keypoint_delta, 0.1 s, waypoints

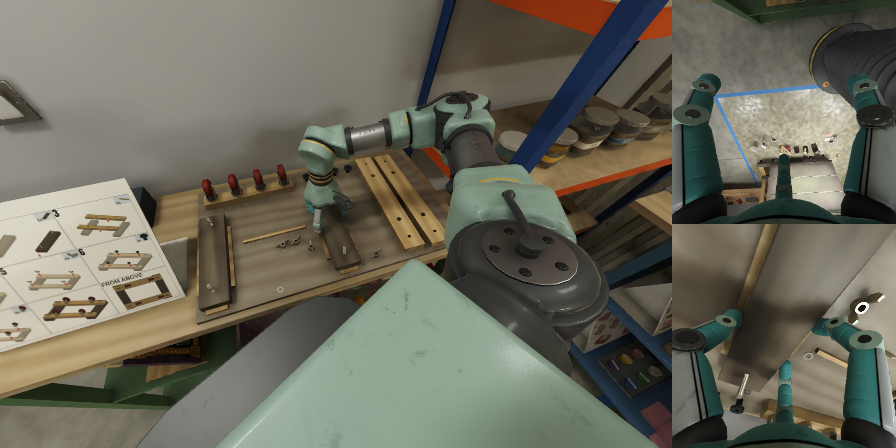R -35 557 456, 0 100 -1, -95 0 -31, 78, tips 0 -58 146, 35 22 146, -35 22 146. L -509 316 -104, 0 100 0, 74 0 68, 142, tips 0 82 147, 71 -41 147, -71 -41 147. Base. Head -42 52. Camera 597, 0 79 61, 100 0 0

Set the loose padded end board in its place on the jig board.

R501499500484501499513500507t500517499i500489499m501489499 L500500499499500500499500500 B500500500
